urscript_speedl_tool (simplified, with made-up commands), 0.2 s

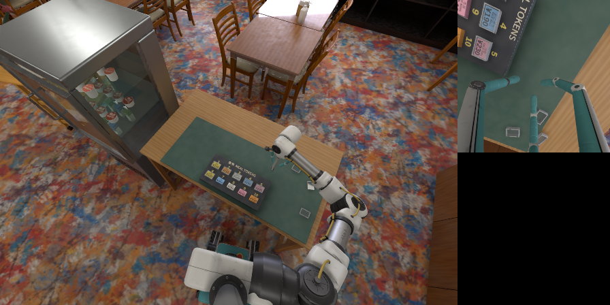R 268 1040 488, -2 100 -3, 57 3 82, 48, tips 0 -43 200, 21 12 200, -21 12 199. Base. Camera 1128, 0 88 48, 100 0 0

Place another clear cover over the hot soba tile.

speedl(in_tool([-0.201, 0.180, 0.001, -0.07, 0.00, 0.06]), a=5)
rq_move(185)
set_thumb([0.000, 0.000, 0.000])
set_index([0.000, 0.000, 0.000])
set_middle([0.000, 0.000, 0.000])
set_base([0.000, 0.000, 0.00])
